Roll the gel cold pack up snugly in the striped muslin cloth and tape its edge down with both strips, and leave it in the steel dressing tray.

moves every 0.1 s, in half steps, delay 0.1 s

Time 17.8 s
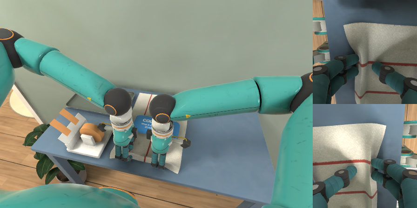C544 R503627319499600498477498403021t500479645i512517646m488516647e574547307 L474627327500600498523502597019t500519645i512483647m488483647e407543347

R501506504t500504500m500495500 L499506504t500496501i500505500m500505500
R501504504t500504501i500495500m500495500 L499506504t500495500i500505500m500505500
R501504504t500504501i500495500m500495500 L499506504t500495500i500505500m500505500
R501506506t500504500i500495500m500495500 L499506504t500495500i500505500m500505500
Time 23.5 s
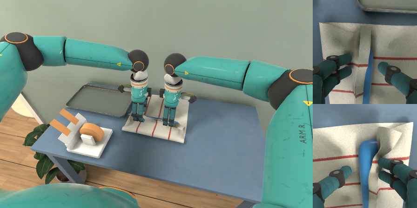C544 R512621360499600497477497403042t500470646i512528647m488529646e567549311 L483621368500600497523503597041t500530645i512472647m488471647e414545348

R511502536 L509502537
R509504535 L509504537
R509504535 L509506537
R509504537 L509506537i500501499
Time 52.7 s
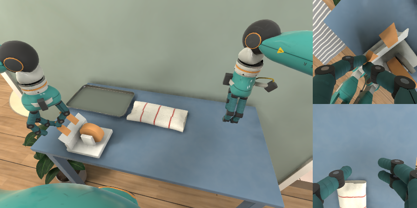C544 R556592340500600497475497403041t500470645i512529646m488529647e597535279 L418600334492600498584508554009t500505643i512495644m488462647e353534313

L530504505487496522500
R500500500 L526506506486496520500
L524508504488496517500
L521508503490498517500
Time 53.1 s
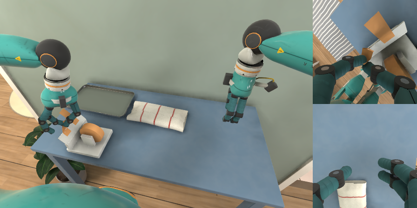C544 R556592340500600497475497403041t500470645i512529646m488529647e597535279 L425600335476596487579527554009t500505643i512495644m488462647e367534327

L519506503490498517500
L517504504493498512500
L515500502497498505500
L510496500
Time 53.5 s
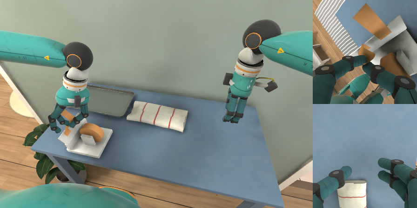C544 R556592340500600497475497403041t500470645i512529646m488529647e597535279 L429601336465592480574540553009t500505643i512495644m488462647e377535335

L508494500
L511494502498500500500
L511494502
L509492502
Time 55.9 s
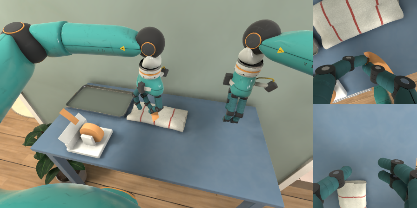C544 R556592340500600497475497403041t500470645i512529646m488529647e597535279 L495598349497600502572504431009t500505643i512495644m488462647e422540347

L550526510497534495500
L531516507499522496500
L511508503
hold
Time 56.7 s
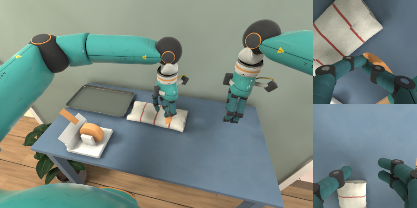C544 R556592340500600497475497403041t500470645i512529646m488529647e597535279 L506604351500600500551500414009t500505643i512495644m488462647e432546347

L510522541515498509500
L512526549519498510500
L510528551519500510500
L509530547519498510500
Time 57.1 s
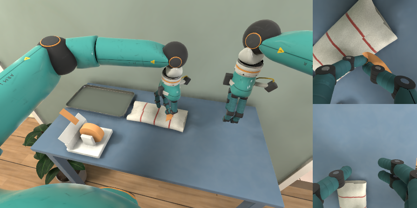C544 R556592340500600497475497403041t500470645i512529646m488529647e597535279 L508609360494599510552512415009t500505643i512495644m488462647e438547345

L508530533519498510500
L506530517519498510500
L504528507516498508500
L503524503514498507500
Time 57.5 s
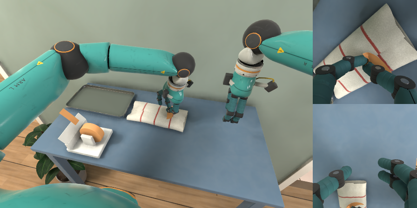C544 R556592340500600497475497403041t500470645i512529646m488529647e597535279 L509615368486596523551527419009t500505643i512495644m488462647e445549343

L502518501
L500514500504500501500
L500514500502500501500
L500512500502498501500
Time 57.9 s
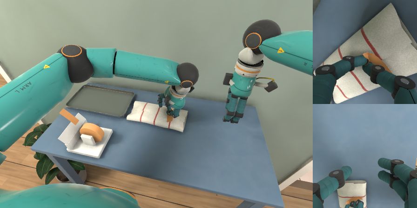C544 R556592340500600497475497403041t500470645i512529646m488529647e597535279 L510619369482594530551535421009t500505643i512495644m488462647e448551342

L500506500
hold
hold
L499502502499508502500t500524502i500477503m500513500
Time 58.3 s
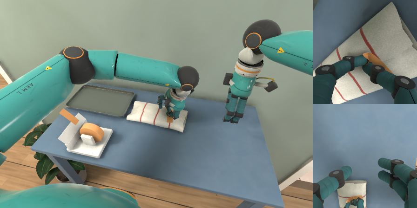C544 R556592340500600497475497403041t500470645i512529646m488529647e597535279 L510621369481593531551536422009t500505643i512495644m488462647e448552342

L497502505495516503500t500533502i500469502m500510500
L497500505495520503500t500535501i500471501
L499504504495520503500t500530501i500488500
L501508504495520503500t500525501i500501500
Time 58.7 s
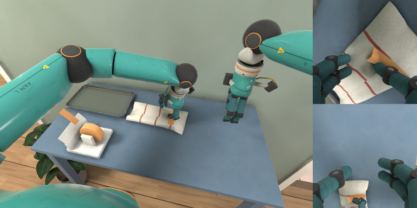C544 R556592340500600497475497403041t500470645i512529646m488529647e597535279 L509619370483594531541535416039t500526642i512467646m488472647e447551342

L501510504495518503500t500520502i500505500
L501510504495518503500t500517503
L499510504495520503500t500514504
L499510504495520505500t500512504
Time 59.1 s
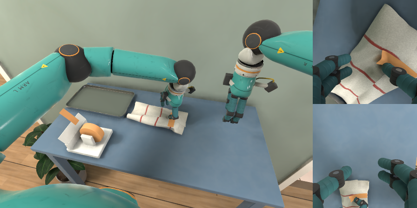C544 R556592340500600497475497403041t500470645i512529646m488529647e597535279 L510619372486595529528532409047t500536643i512471646m488472647e446551343

L499512504495518505500t500509504
L499512504497520505500t500506503i500501500
L499512506497520505500t500504503
L499512506497520505500t500502502
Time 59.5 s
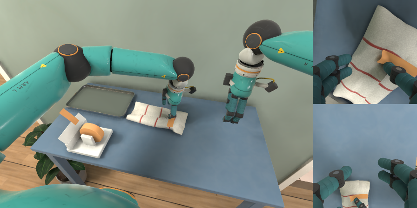C544 R556592340500600497475497403041t500470645i512529646m488529647e597535279 L510618373488596527514528405050t500538646i512471646m488472647e445551343

L500512508497520505500t500500501
L500512510497518505500t500498501
L500512510499518504500t500497500
L502510508499516504500t500495500
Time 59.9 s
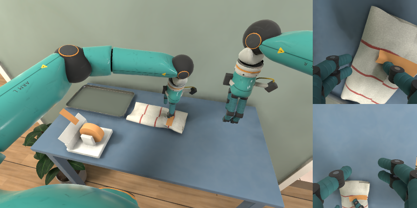C544 R556592340500600497475497403041t500470645i512529646m488529647e597535279 L511618374489596524500524403048t500537647i512472646m488472647e446551343

L501508506499512502500t500495500
L501508504500508502500t500496500
Lt500496499
hold
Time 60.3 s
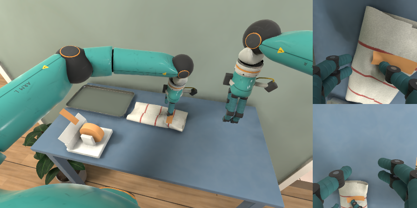C544 R556592340500600497475497403041t500470645i512529646m488529647e597535279 L511619375489596524492523403042t500531647i512472646m488472647e446552343

hold
hold
hold
L498486500t500495500i500504501m500505500
L500470498t500496500
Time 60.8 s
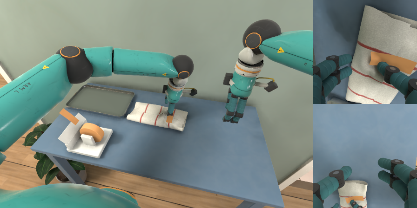C544 R556592340500600497475497403041t500470645i512529646m488529647e597535279 L511619375489596524492523403039t500528646i512472646m488472647e446552343

L500464490493498496500i500505500
L497472478483496490500t500496499i500503499m500503499
L493486471478494487500t500499500i500502500m500501500
L491500465476492485500e468504512
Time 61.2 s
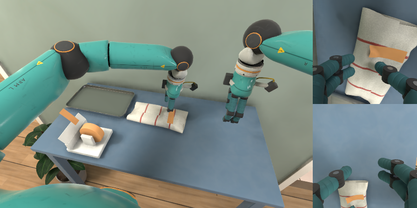C544 R556592340500600497475497403041t500470645i512529646m488529647e597535279 L511612372492598518494518402030t500524646i512476647m488477647e443549344

L495510470479494489500t500501500
L497518480486496493500
L498528490493498496500
L500530498
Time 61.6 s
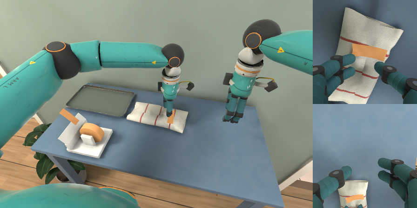C544 R556592340500600497475497403041t500470645i512529646m488529647e597534279 L510614366500600504499504400029t500524645i512477647m488477647e438551346

L500530500
L502526500
L500518500
hold
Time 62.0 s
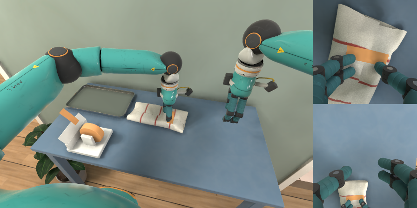C544 R556592340500600497475497403041t500470645i512529646m488529647e597534279 L510621365501600503500503400030t500524645i512477647m488477647e437554346

L498502500
L500496502
L500478502
L500458500
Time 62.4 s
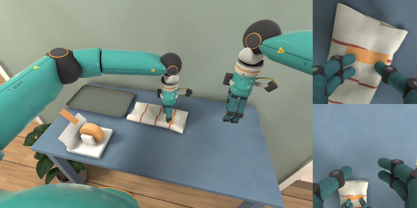C544 R556592340500600497475497403041t500470645i512529646m488529647e597534279 L510621365501600503500503400030t500524645i512477647m488477647e437554346

L498452500
L500460500
L500478500
hold
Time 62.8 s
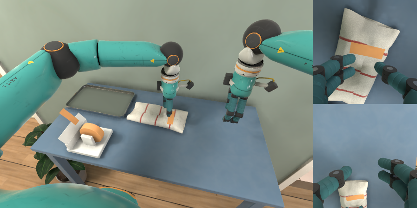C544 R556592340500600497475497403041t500470645i512529646m488529647e597534279 L510612365501600503500503400030t500524645i512477647m488477647e437550346

hold
hold
L481488497500486500500t500504500i500496500m500496500
L459476494498472500500
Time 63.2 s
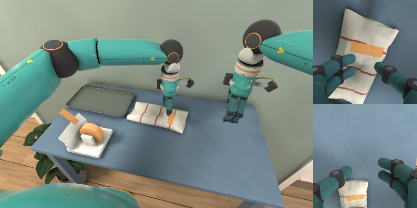C544 R556592340500600497475497403041t500470645i512529646m488529647e597534279 L509611365501600503501503400030t500524645i512477647m488477647e437549346

L436462489498456500500m500497500
L414452486498442500500
L395446483498428500500
L384446479498420500500e388454490
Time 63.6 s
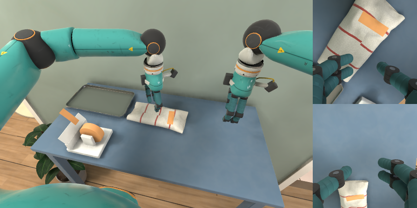C544 R556592340500600497475497403041t500470645i512529646m488529647e597534279 L493601362500600503538502408037t500528645i512473647m488474647e423544347

L375450479499418502500e382456480
L371460478496418501500e379466470
L369468479496418501500e376474458
L371476478498420500500e382478449
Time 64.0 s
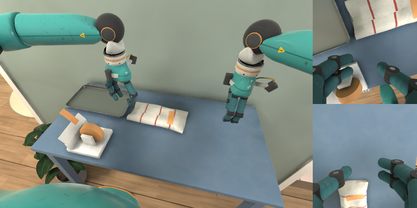C544 R556591340500600497475497403041t500470645i512529646m488529647e597534279 L466591357500600502585501447037t500528645i512473647m488474647e396535343

L375486477498422500500
L384488479498428500500
L392502481496434501500
L402510485498438500500
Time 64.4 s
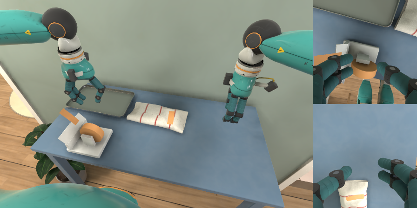C544 R556592340500600497475497403041t500470645i512529646m488529647e597534279 L439588352500600501600500502037t500528645i512473647m488474647e371532330

L405516484498440500500
L412516485498446500500
L427514487500456500500
L449512492500468502500
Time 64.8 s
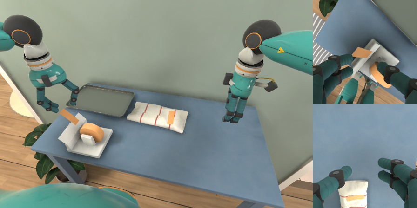C544 R556592340500600497475497403041t500470645i512529646m488529647e597534279 L419592348501600500590499544037t500528645i512473647m488474647e354534315

L472506496499482502500
hold
L500500500500500500500
hold
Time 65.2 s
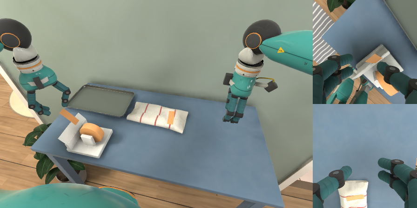C544 R556592340500600497475497403041t500470645i512529646m488529647e597534279 L414593348500600500584500555037t500528645i512473647m488474647e350534309

L500502500
L504510499
L508520498
L510526498
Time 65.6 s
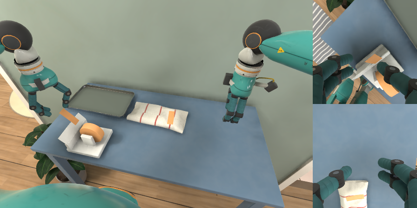C544 R556592340500600497475497403041t500470645i512529646m488529647e597534279 L414594347500600500584500554037t500528645i512473647m488474647e350535309

L512528497
L512526497
L510524498
L504514499
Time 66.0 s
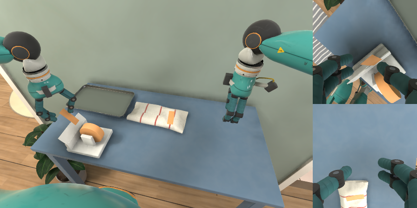C544 R556592340500600497475497403041t500470645i512529646m488529647e597534279 L417600347500600500584500554037t500528645i512473647m488474647e351536311

L502504500
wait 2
Lt500496502i500503501m500494500
Lt500495501i500506500
Lt500494500i500506499m500494500
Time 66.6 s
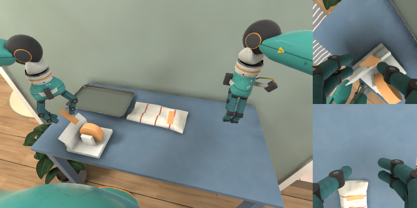C544 R556592340500600497475497403041t500470645i512529646m488529647e597534279 L417601347500600500584500554037t500527646i512474647m488473647e352536312

Lt500492499i500507499m500494500
Lt500492499i500507499m500494500
Lt500493499i500506499
Lt500493499i500506499
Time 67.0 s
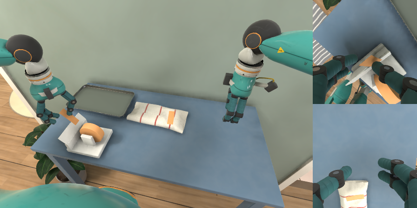C544 R556592340500600497475497403041t500470645i512529646m488529647e597534279 L417601347500600500584500554028t500518646i512482647m488465647e352536312

Lt500493499i500506499
Lt500493499i500506499
Lt500493499i500506499
Lt500494499i500506499
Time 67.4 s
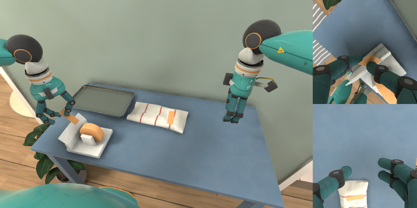C544 R556592340500600497475497403041t500470645i512529646m488529647e597534279 L417601347500600500584500554017t500510644i512489645m488463647e352536312

Lt500496499i500506499
Li500505498
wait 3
Li500503499
hold
L502498501500500502500
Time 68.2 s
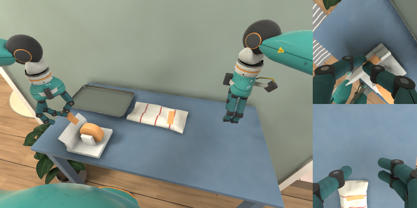C544 R556592340500600497475497403041t500470645i512529646m488529647e597534279 L417601347500600500584500554009t500505644i512494644m488463647e352536312

L508496500499500504500
L518494500498500509500e523492527
L526492498497500513500e539486540
L531492501492500518500e553492555
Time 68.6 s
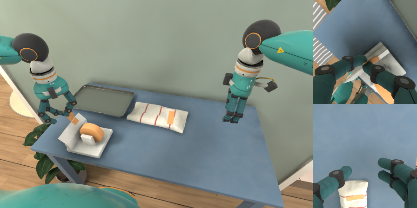C544 R556592340500600497475497403041t500470645i512529646m488529647e597534279 L420600347495600499584505554009t500505644i512495644m488463647e354535315

L532496503487498522500
L530502505485496522500
L528506504487496522500
L526508504488498519500
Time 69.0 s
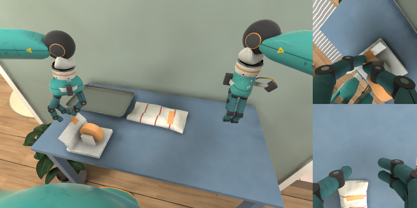C544 R556592340500600497475497403041t500470645i512529646m488529647e597534279 L426600347479597489581523554009t500505644i512495644m488463647e367534328

L523508503490498517500
L519506503492496516500
L519504503491496515500
L517502502
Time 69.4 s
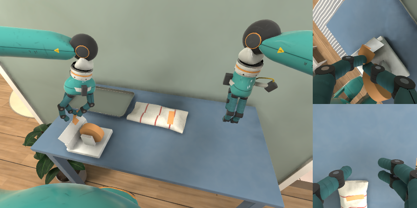C544 R556592340500600497475497403041t500470645i512529646m488529647e597534279 L431601348467592481575538554009t500505644i512495644m488463647e379536336

L511498502499500502500
L509494502
L511494502498500500500
L511494502
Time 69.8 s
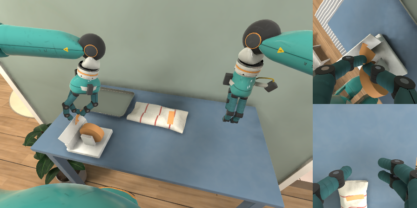C544 R556592340500600497475497403041t500470645i512529646m488529647e597534279 L433600348465591479574541553009t500505644i512495644m488463647e383536339

L509494502
L508492500
L508490500
L504476501504500493500
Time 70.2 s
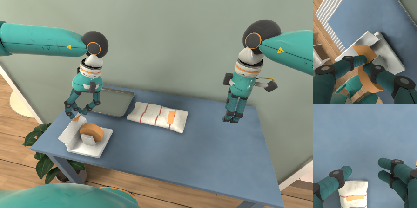C544 R556592340500600497475497403041t500470645i512529646m488529647e597534279 L435599348465591478574541553009t500505644i512495644m488463647e385535339

L500462502508502484500
L502450501513504478500
L507448502513508478500
L521458503510522481500
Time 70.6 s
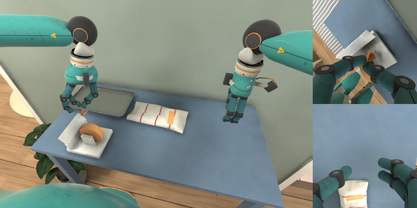C544 R556592340500600497475497403041t500470645i512529646m488529647e597534279 L436590349476596486580528554009t500505644i512495644m488463647e380532336

L536472506505540486500e513486501
L556488509503556489500e534492514
L571500511502566489500e549500523
L575512511500570492500
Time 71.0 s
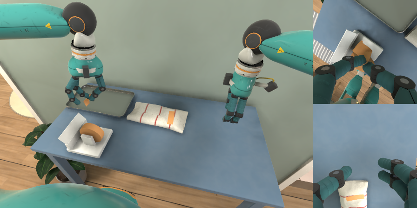C544 R556592340500600497475497403041t500470645i512529646m488529647e597534279 L446585351484599497596516524009t500505644i512495644m488463647e382529336

L573518511500570490500
L571530511498570490500
L569536512498570490500
L566542510498570490500e540526519
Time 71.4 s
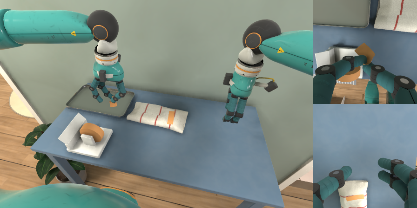C544 R556592340500600497475497403041t500470645i512529646m488529647e597535279 L463590354490599503595510471009t500505644i512495644m488463647e393533342

L566542509496570491500
L560544508494568491500
L554542509494562493500
L541534508497548495500
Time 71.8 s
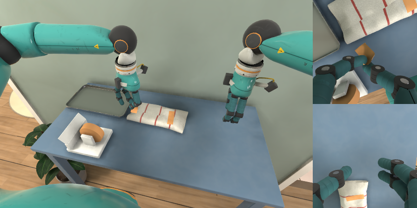C544 R556592340500600497475497403041t500470645i512529646m488529647e597535279 L477600356498600501568503427009t500505644i512495644m488463647e403540346

L528524505499532496500
L513512501499518496500
hold
hold
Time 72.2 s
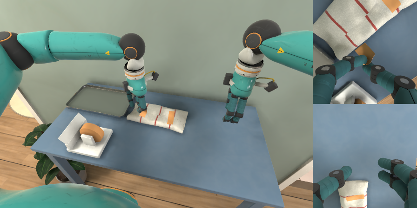C544 R556592340500600497475497403041t500470645i512529646m488529647e597535279 L482604357500600500551500414009t500505644i512495644m488463647e408545348

L500500500
L500502502
L500512508
L498522515
L498528519
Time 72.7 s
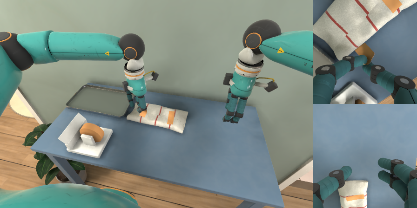C544 R556592340500600497475497403041t500470645i512529646m488529647e597535279 L482605358500600500551500414009t500505644i512495644m488463647e408546348

L500530518
L500530516
L502526516504500499500
L505520519506500499500
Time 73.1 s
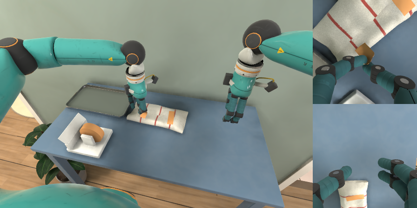C544 R556592340500600497475497403041t500470645i512529646m488529647e597535279 L482612362500600500551500414009t500505644i512495644m488463647e408549348

L507516521508500498500
L507514521510500498500
L505512521510500498500
L505512521512500497500
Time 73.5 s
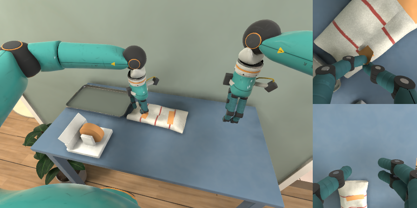C544 R556592340500600497475497403041t500470645i512529646m488529647e597535279 L483616366501600506551504414009t500505644i512495644m488463647e409551349

L505514519514500497500
L504514517513500495500e498498499
L504514516513500495500
L505512511512500497500
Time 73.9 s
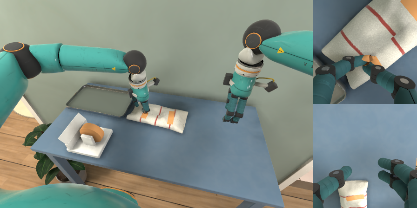C544 R556592340500600497475497403041t500470645i512529646m488529647e597535279 L484618371504599515551511415009t500505644i512495644m488463647e409552349

L501514506510500498500
L501508506510500498500
L501508506508500498500
hold
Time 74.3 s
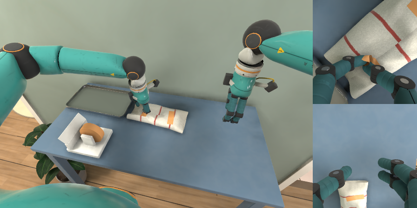C544 R556592340500600497475497403041t500470645i512529646m488529647e597534279 L485621373506597523552517416009t500505644i512495644m488463647e408552348

L500502500502500500500
L500502500
hold
Li500494501
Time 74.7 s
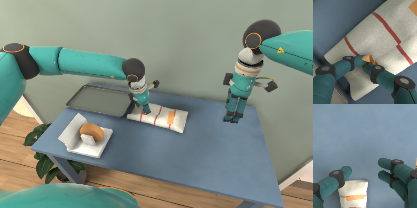C544 R556592340500600497475497403041t500470645i512529646m488529647e597534279 L485621374507597525552518416009t500505644i512495644m488463647e408553348

Li500496500
Li500494502
Li500493502
Li500493502
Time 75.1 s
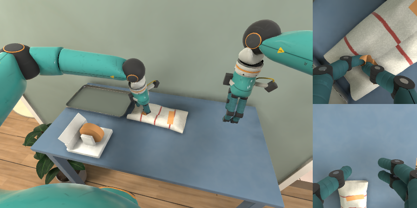C544 R556592340500600497475497403041t500470645i512529646m488529647e597534279 L485621373506597525552518416010t500504643i512491645m488463647e408553348

Li500494502
Li500494501
Li500494501
Li500494501
